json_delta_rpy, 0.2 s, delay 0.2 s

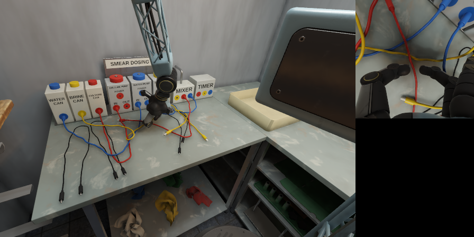R 698 -8 829, 36 1 -93, 29 -95 10, 20, tips 0 -23 158, 30 124 158, 0 21 160, -30 125 157. Camera 119 391 1332, 59 -58 -56, -67 -74 7

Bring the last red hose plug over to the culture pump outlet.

{"arm": {"position": {"x": 0.2, "y": -0.8, "z": -7.0}}}
